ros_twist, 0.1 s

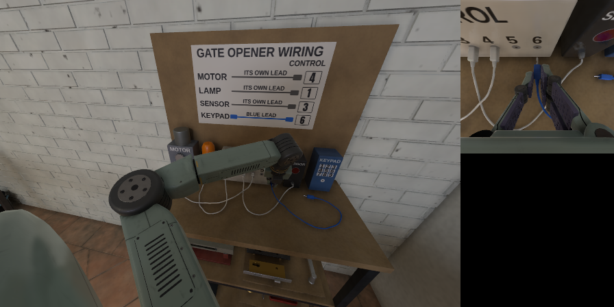R 733 203 80, 46 22 -86, 43 -90 0, 12. Base. Head 36 29. Camera 229 53 490, 71 51 -49, 58 -81 0

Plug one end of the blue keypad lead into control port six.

twist: {linear: {x: 0.036, y: 0.019, z: 0.000}, angular: {x: 0.00, y: 0.00, z: 0.00}}
gripper: {position: 0.006}
cmd_vel: {linear: {x: 0.000, y: 0.000}, angular: {z: 0.00}}
head: {pan: 0.00, tilt: 0.00}
